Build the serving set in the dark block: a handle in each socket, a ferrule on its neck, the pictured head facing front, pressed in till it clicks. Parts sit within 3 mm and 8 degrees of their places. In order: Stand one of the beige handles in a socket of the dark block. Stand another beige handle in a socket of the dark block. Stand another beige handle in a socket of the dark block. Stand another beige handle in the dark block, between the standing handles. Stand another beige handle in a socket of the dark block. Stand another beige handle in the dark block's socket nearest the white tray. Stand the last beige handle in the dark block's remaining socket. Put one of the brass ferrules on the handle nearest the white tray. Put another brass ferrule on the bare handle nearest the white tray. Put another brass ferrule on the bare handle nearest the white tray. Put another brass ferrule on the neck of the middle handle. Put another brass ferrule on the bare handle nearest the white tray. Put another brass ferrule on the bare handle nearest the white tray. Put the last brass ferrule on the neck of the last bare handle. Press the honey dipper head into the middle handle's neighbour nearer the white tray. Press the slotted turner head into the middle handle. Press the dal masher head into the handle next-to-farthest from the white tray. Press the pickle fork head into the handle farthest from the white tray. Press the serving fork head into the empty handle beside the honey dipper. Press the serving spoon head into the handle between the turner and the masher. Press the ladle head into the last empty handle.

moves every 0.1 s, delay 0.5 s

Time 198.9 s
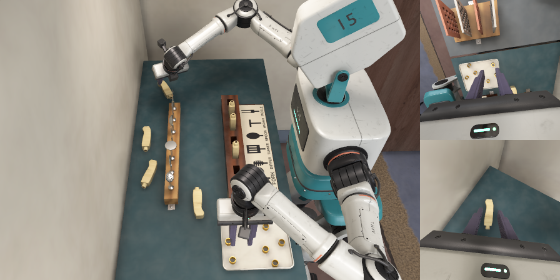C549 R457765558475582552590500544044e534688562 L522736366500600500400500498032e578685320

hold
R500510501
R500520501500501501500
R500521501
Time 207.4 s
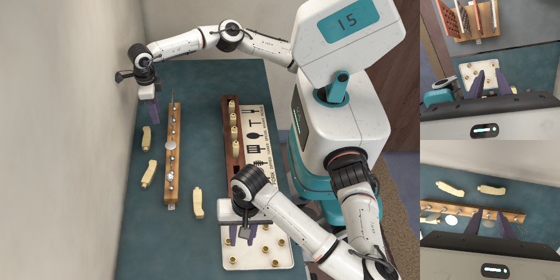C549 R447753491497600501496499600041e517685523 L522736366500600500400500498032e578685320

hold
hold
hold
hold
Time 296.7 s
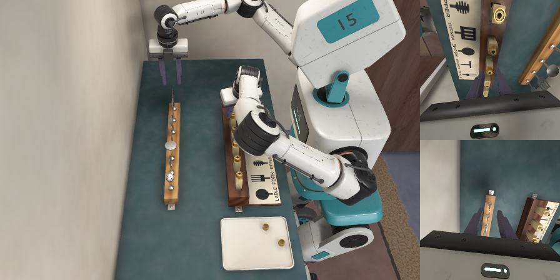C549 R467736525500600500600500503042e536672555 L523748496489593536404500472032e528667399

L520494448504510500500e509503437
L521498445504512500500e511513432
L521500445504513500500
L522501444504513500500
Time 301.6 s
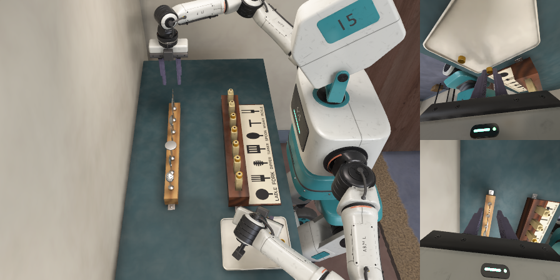C549 R467735525500600500600500503042e536672555 L546765406530577556411500547018e580708316

L491477552501495500500e455477527
L489480553501495500500e456475533
L486484555501495500500e457478537
L483488555502495500500e461480542
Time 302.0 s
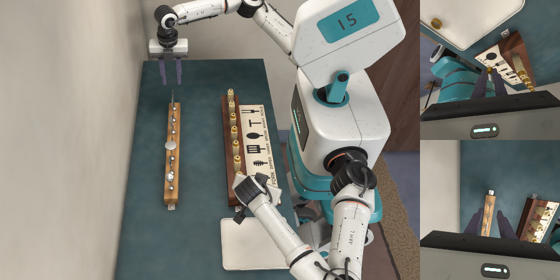C549 R467736525500600500600500503042e536672555 L544751427527577557409500542018e562700322

L482491555502495500500
L481494555501495501500
L479497555501495501500
L477499555501496501500
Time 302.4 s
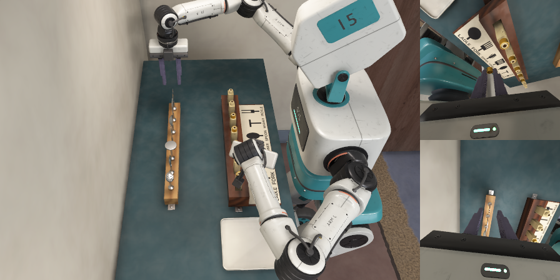C549 R467736525500600500600500503042e536672555 L540741453523577559407501536018e542690337

L477501554501496500500
L477502553501496501500e485494550
L479503549501496501500
L481504543501497501500
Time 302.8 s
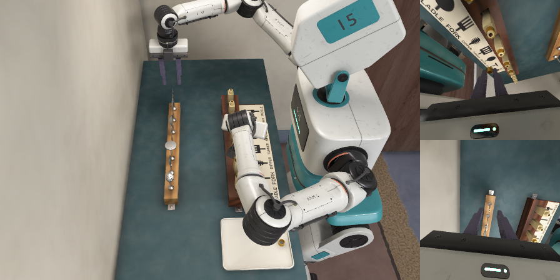C549 R467736525500600500600500503042e536672555 L534739474520577561405501530018e529683358

L485506531501498501500
L490507519501498501500
L494505509
hold
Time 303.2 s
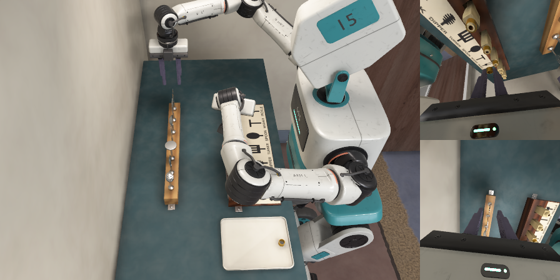C549 R467736525500600500600500503042e536672555 L525740499517577562403501525018e522681381

hold
hold
hold
hold
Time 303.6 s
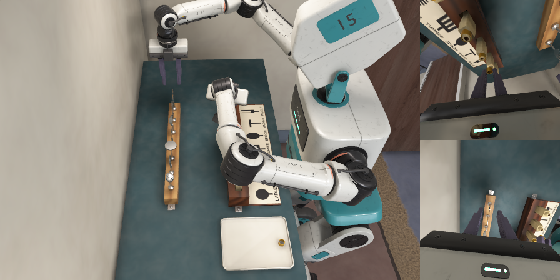C549 R467736525500600500600500503042e536672555 L522742507515577563403500523018e520683390

hold
L500500504
L501501509
L503502512499500499500
L502502512
L501502509
L501503506
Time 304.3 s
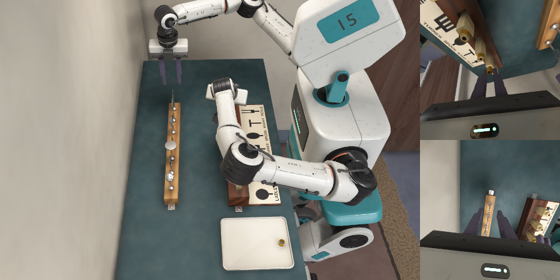C549 R467736525500600500600500503042e536672555 L522742507515576563403500523018e520683391

L501504503
L500505500
L500506499
L500507500
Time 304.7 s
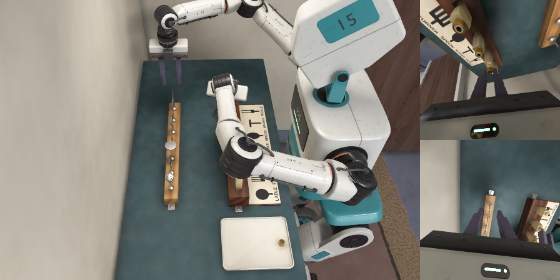C549 R467736525500600500600500503042e536672555 L523743512516577562403501523018e520683396

L500506500
L500505500
hold
hold
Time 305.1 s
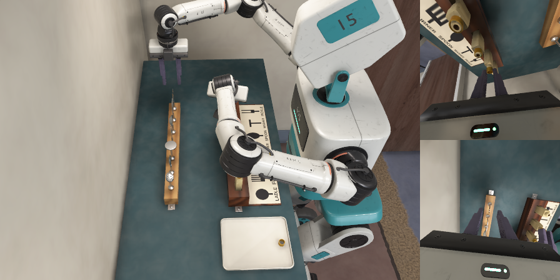C549 R467736525500600500600500503042e536672555 L523745512515577562403501523018e520684396

hold
L500500500500500500514
hold
hold
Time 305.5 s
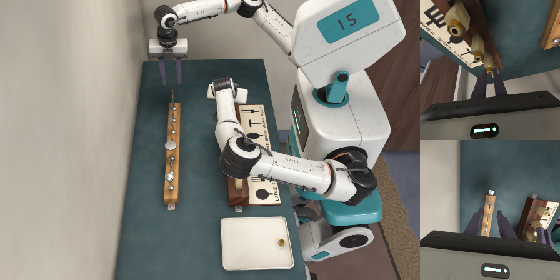C549 R467736525500600500600500503042e536672555 L523747512515577562403501523018e519685396

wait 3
L500492498500501500500
L502477493500502500500
L506473480500505500500
L512483460500509500500
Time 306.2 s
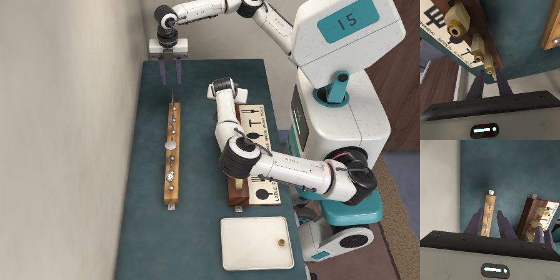C549 R467736525500600500600500503042e536672555 L523747512515577562403501523032e519685396

L516495447500513500500e503507453
L517502442500515500500e505512451
L518507442500516499500
L519510442500518499500
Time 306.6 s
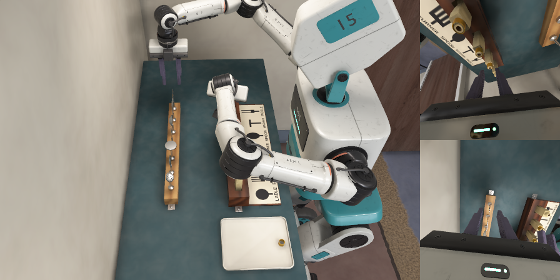C549 R467736525500600500600500503042e536672555 L524740508518577561404501527032e520683392

L518513441499519500500
L518512441499520500500
L518512441499520499500e515516466
L519512441499521499500e516512470
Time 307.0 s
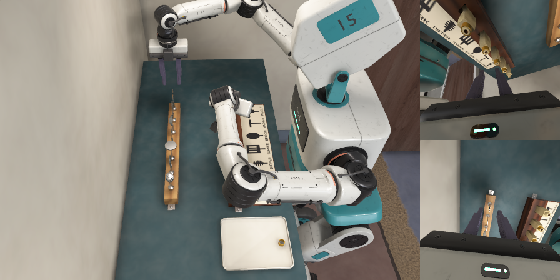C549 R467735525500600500600500503042e536672555 L530739484529577557411500546032e522688371

L519513440499521500500e517511473
L518512440500521500500e519512473
L518512440500521499500e519511476
L518512440499520499500
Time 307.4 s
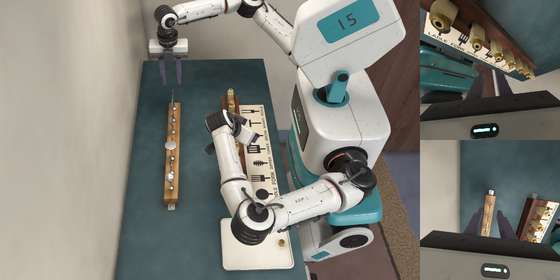C549 R467736525500600500600500503042e536672555 L538745455546577545430500571032e527697354

L519513440499520500500
L518513440499519500500
L517515441499518499500e525506480
L517517442499517499500e528504480
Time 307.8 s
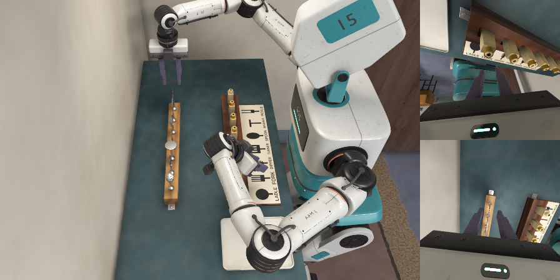C549 R467736525500600500600500503042e536672555 L544749433556577532451499587032e535702342

L516520446499515500500
L514523453499513500500
L510524466499510500500
L506522481499506500500
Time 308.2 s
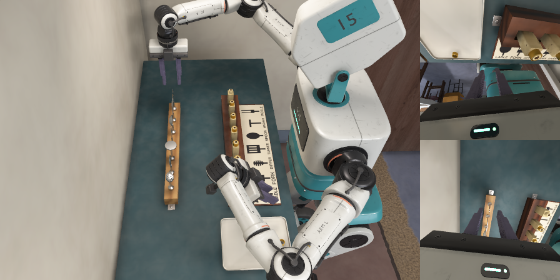C549 R467736525500600500600500503042e536672555 L552756404563576514479499598032e547706331

L502516493499503500500
L500508498
hold
hold
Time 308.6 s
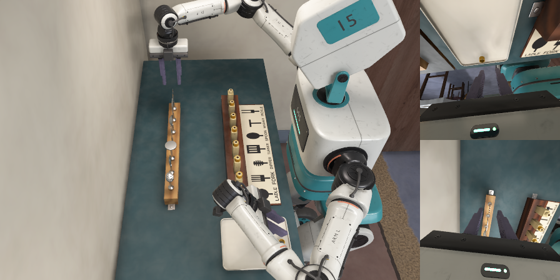C549 R467735525500600500600500503042e536673555 L557765386564577503496499600032e558709324

hold
hold
L500506500
L500512499
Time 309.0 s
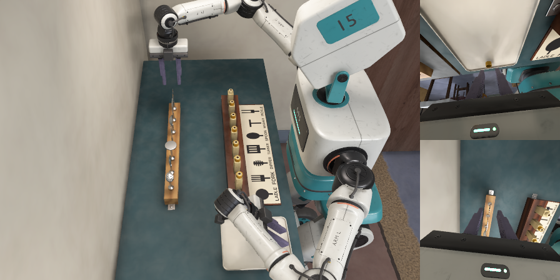C549 R467736525500600500600500503042e536673555 L557768385564577502497500600032e558711323

L500513499
L500510500
L500506500
hold
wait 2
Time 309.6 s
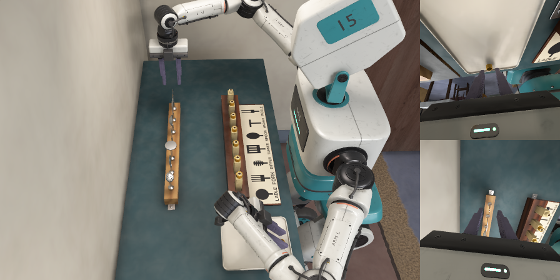C549 R467736525500600500600500503042e536673555 L557772385564576502497500600032e558712323

L500500500500500501481
hold
hold
hold
hold
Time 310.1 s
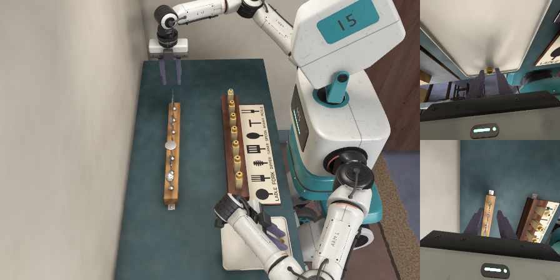C549 R467736525500600500600500503042e536673555 L557774385564577502497500600032e558712324

hold
L499491503500499500493
L498476509500497500504
L494468523500493499500e487487506
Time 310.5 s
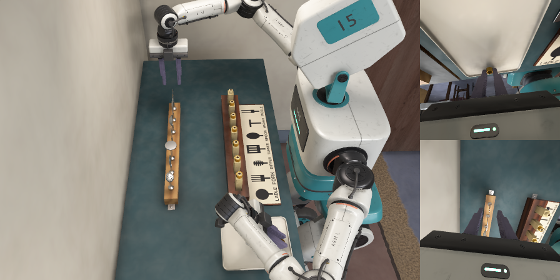C549 R467736525500600500600500503042e536673555 L557774385564577502497500600018e558712323

L489469542500488499500
L485474555500484499500
L484480560500482500500
L484483562501480500500e472493522
L483485563501479500500e475490521
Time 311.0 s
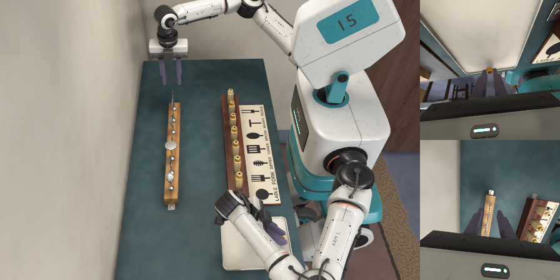C549 R467735525500600500600500503042e536672555 L557767388563577504494500600018e556709325

L482487563501478500500e476491523
L482488564501477500500e479492521
L482487564502476500500e481491522
L482487563501475501500e482488524
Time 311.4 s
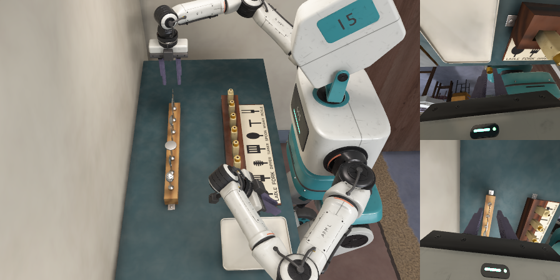C549 R467736525500600500600500503042e536672555 L551757411561577518471501596018e543706334

L481487563501475501500e482487527
L481487563501476501500e483482529
L481487563502476500500e484479535
L481487563501476500500e486475538
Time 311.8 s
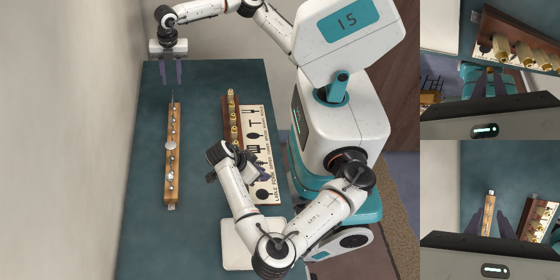C549 R467736525500600500600500503042e536672555 L544751439553577536442501581018e533701345

L481488562501477501500e489472542
L481488562501478501500e493468547
L482488561501479501500
L481490561501481501500
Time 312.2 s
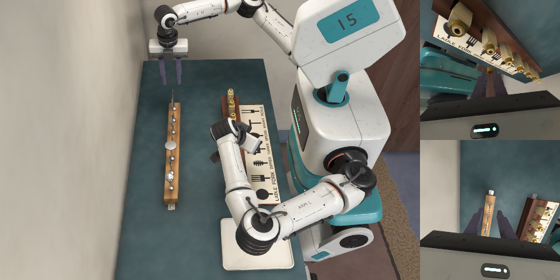C549 R467735525500600500600500503042e536672555 L537745466536577552417501556018e525693359

L482495559501483501500
L483501555501485501500
L486506543501488501500
L490512526501492501500
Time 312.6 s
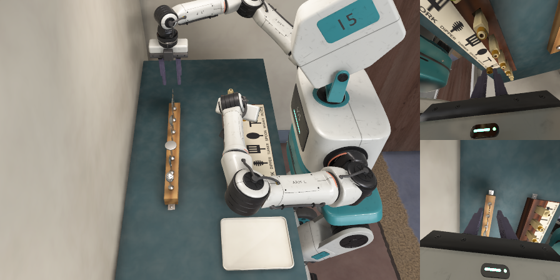C549 R467736525500600500600500503042e536672555 L530740493518577561404501526018e522680380

L494512512501496501500
hold
hold
hold
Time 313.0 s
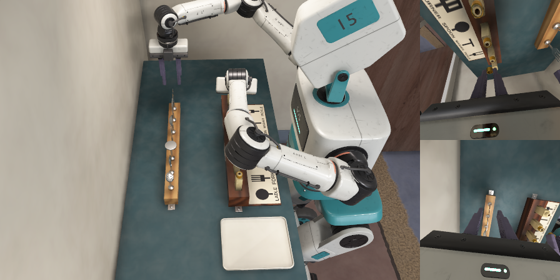C549 R467736525500600500600500503042e536672555 L524738518503577564400501503018e525674403

hold
hold
hold
hold
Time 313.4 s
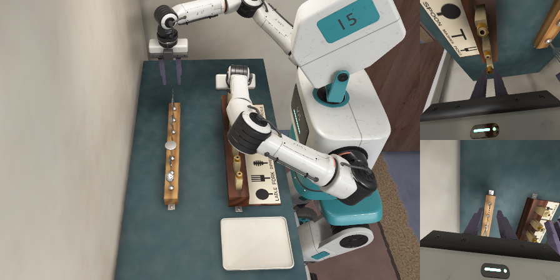C549 R467736525500600500600500503042e536672555 L523742523499577564400500498018e525674406

L499501505
L499501510
L499502512
L499502512
L499502509
L499503505
L499504502
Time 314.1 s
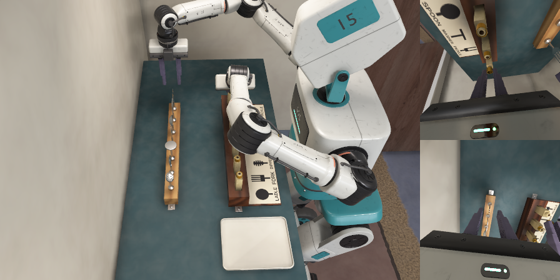C549 R467736525500600500600500503042e536672555 L522742525499577564400500498018e525675408

L500505501
L500506500
L500507500
L500506500
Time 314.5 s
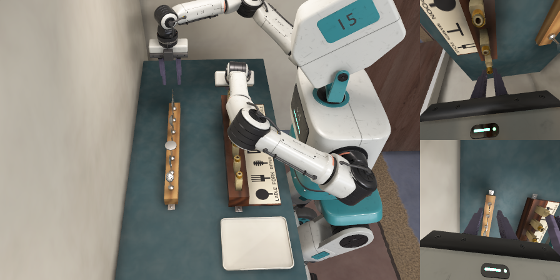C549 R467736525500600500600500503042e536672555 L522743528499577564400500498018e525676412

L500505500
hold
hold
hold
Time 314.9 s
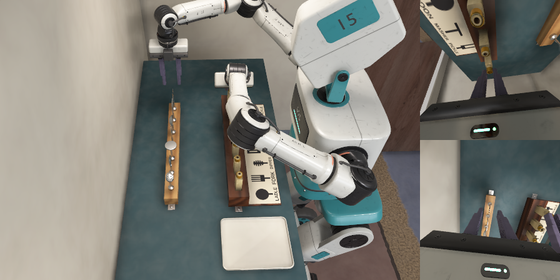C549 R467736525500600500600500503042e536672555 L522746529499577564400500498018e525677412

L500500500499500500525
hold
hold
hold
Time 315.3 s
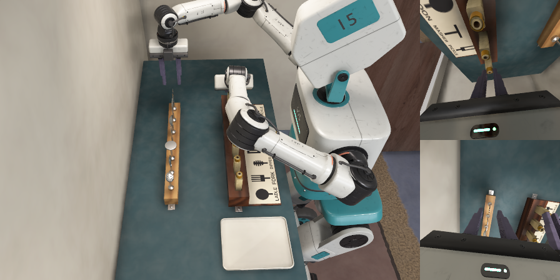C549 R467736525500600500600500503042e536672555 L522747529499577564400500498018e525678412

L500500500
hold
L498494496
L495483489499500500500
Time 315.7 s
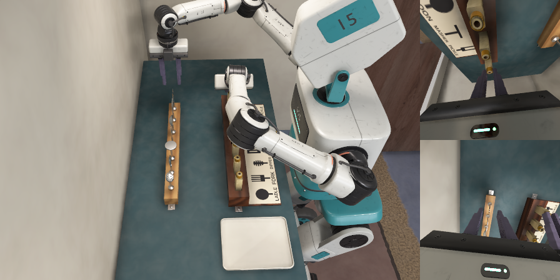C549 R467736525500600500600500503042e536672555 L522747529499577563400500498027e525678413

L488479476497500500500
L480486460494500500500e499491471
L474493449491500500500
L472496445490500499500
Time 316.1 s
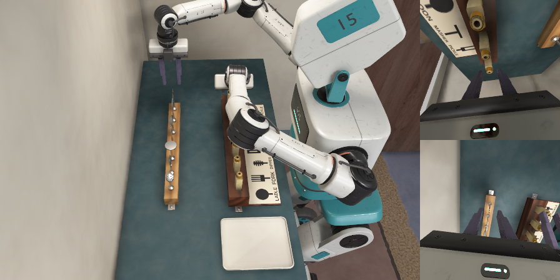C549 R467736525500600500600500503042e536672555 L522746528499577564400500498043e525677412

L473498444489500499500
L473499444487500499500
L472499444487500499500
L471499444487500499500
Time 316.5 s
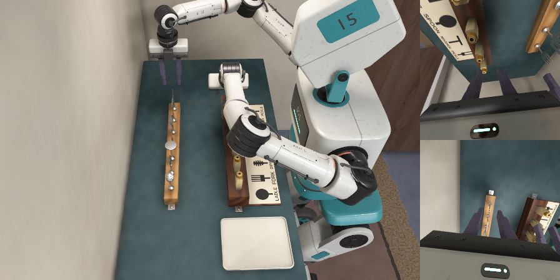C549 R467736525500600500600500503042e536672555 L512740510498583555400499498043e524674400

L472500444486500499500
L472499444486500500500
L472499444486500500500e504495492
L471500444487499499500e503496494
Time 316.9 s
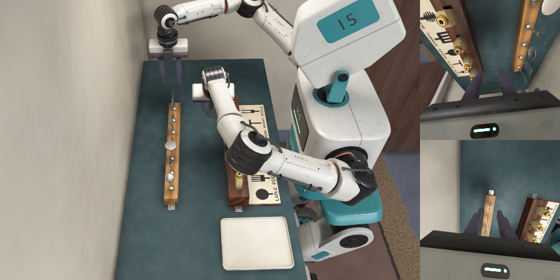C549 R467736525500600500600500503042e536672555 L499739486499592540400500498043e524674389

L472501445488500499500
L472503445488500500500
L474507447489500500500
L477512453491500500500
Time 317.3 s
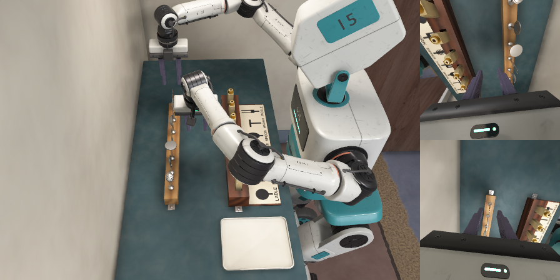C549 R467736525500600500600500503042e536672555 L486738461500598521400500498043e525673383

L482515465493500500500
L489516479
L495513491498500500500
hold
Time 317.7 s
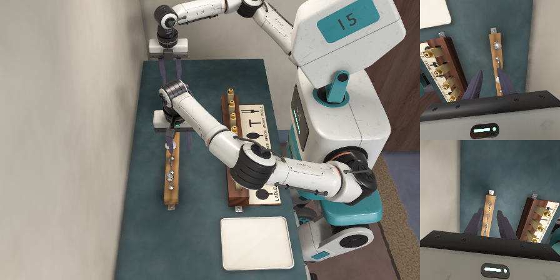C549 R467736525500600500600500503042e536672555 L475740441500600507400500498043e525674380

hold
L500500501
hold
hold
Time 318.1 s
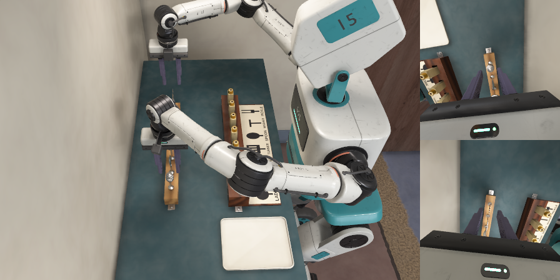C549 R467736525500600500600500503042e536672555 L470746430501600501400501498043e524677378

hold
hold
L501500500
hold
hold
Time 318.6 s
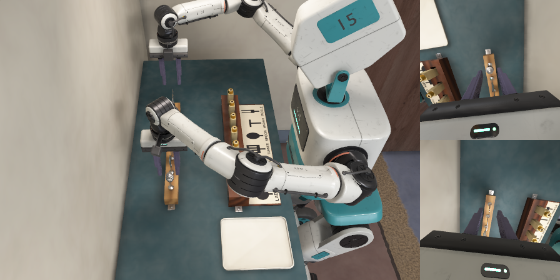C549 R467736525500600500600500503042e536672555 L470747430500600500400500498043e524678378

hold
L500513500499500500500
L500526500
L501527500499499500500
L500519499e499504499
L501511500
hold
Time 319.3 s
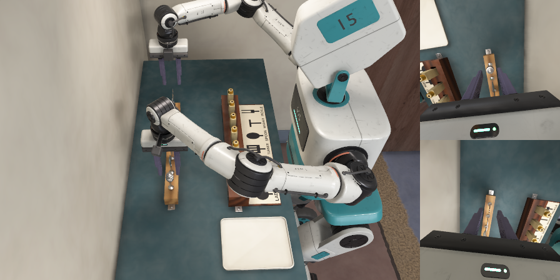C549 R467736525500600500600500503042e536672555 L470747430500600500400500498043e523678378

hold
hold
L499500500500500500460
L499500500500500500460
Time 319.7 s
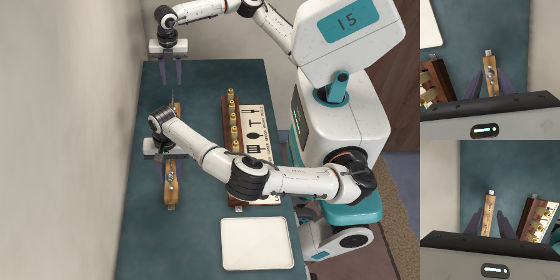C549 R467736525500600500600500503042e536672555 L470757430500600499400500497043e522681378

L500500500500500500460
hold
hold
L500500500500500500476
hold
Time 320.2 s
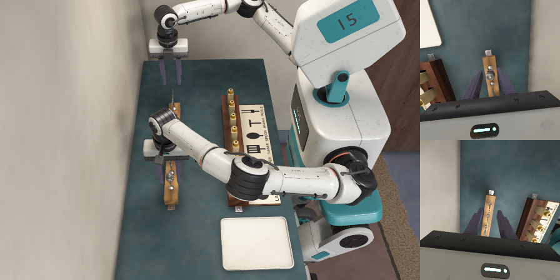C549 R467736525500600500600500503042e536672555 L470758430500600499400500497043e522681378

hold
L500491500
L500477500
L510467506
L528467517
L542471524
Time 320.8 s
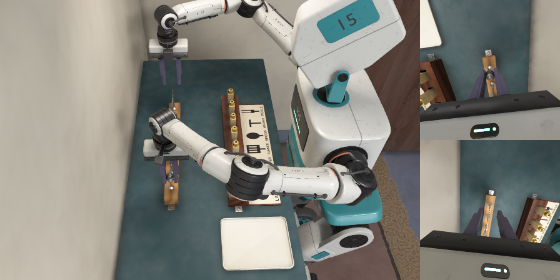C549 R467736525500600500600500503042e536672555 L470758430500600499400500497024e522681378

L547474527e513476500
L548477527501500499500e513477502
L548479528e512479505
L548480528e511481508
